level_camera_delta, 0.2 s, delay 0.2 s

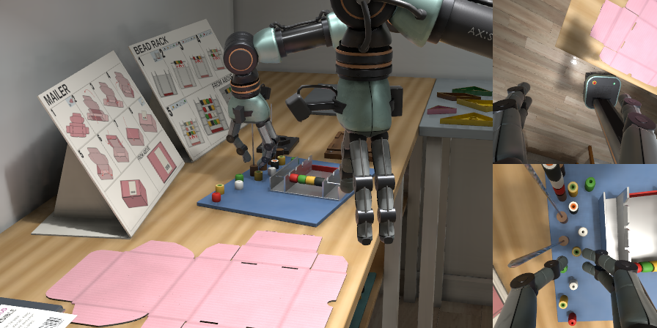R 5 536 1641, 10 98 19, 88 0 -48, 21, tips 0 -19 145, 12 18 146, -12 19 147. L 120 338 856, 0 100 0, -8 0 100, 126, tips 0 75 145, 12 -74 147, -12 -74 147. Base. Camera 599, -1 32 95, 100 2 0

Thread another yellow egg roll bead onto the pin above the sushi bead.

R502525505499500500495t500504500i500496500m500495500 L500500500 B500500500
